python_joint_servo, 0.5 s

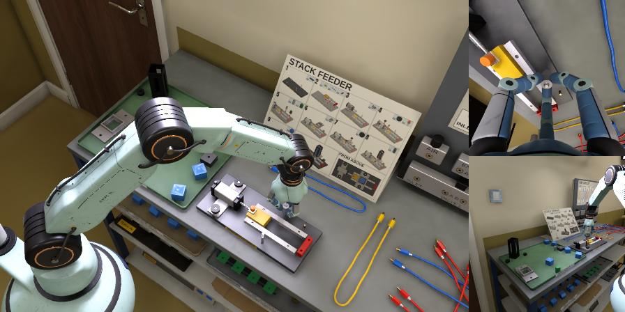R joints 37 40 84 5 51 22, 457 -348 962, 1 1 -100, 47 -88 0, 12, tips 0 -15 146, 13 7 146, -11 6 146. Torso joints 310. Base. Camera -181 -621 2104, 49 35 -80, 57 -82 -1
arm.servo_j([0.649, 0.704, 1.466, 0.082, 0.898, 0.381])
arm.gripper.move(0.012)
arm.move_thumb(0.000, -0.015, 0.146)
arm.move_index(0.013, 0.007, 0.146)
arm.move_middle(-0.011, 0.006, 0.146)
torso.move(0.310)
base.move(0.000, 0.000, 0.000)

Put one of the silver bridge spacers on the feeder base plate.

arm.servo_j([0.646, 0.723, 1.471, 0.083, 0.874, 0.382])
arm.gripper.move(0.000)
arm.move_thumb(0.001, -0.008, 0.143)
arm.move_index(0.003, 0.000, 0.140)
arm.move_middle(-0.006, 0.004, 0.144)
